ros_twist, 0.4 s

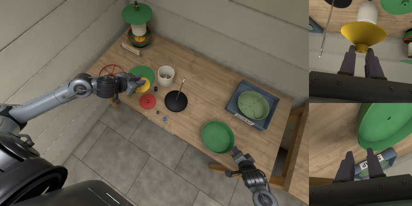R 482 -338 83, 60 12 -79, 17 95 27, 28. L 470 278 297, 74 -20 -64, 26 97 0, 23. Base. Camera 207 30 904, 31 19 -93, 54 -84 0

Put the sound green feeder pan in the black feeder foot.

right_twist: {linear: {x: 0.025, y: 0.016, z: -0.072}, angular: {x: 0.00, y: 0.00, z: 0.00}}
right_gripper: {position: 0.028}
left_twist: {linear: {x: 0.000, y: 0.000, z: 0.000}, angular: {x: 0.00, y: 0.00, z: 0.00}}
left_gripper: {position: 0.000}
cmd_vel: {linear: {x: 0.000, y: 0.000}, angular: {z: 0.000}}
